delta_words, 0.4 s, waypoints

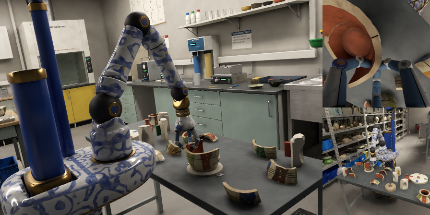R 69 423 1115, 6 99 -9, -66 10 75, 6, tips 0 -19 132, 6 4 132, -5 4 131. Base. Camera 499, -3 20 98, 99 13 0

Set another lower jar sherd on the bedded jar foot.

R down 3 tipaway 0 close 6t500507496i491494493m508494493 B500500500
